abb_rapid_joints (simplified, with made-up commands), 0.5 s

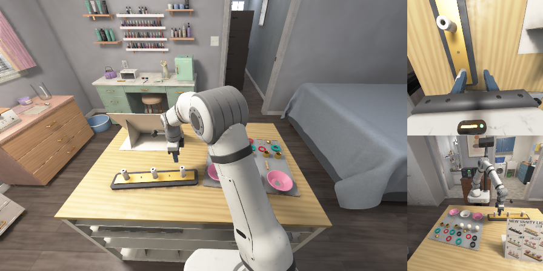R joints -33 33 94 0 54 -59, 536 307 943, 0 0 -100, 100 4 0, 40. Torso joints 471. Base. Camera 9 153 1514, 78 2 -63, 3 -100 0
MoveAbsJ [-32.8,32.9,93.9,0.0,53.6,-59.3], v10, fine, tool0;
g_MoveTo 39.8;
Set_torso [471.3];
Set_base [0.0,0.0,0.0];

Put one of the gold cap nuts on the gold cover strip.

MoveAbsJ [-19.9,33.4,92.9,-0.3,54.3,-68.5], v300, fine, tool0;
g_MoveTo 39.4;
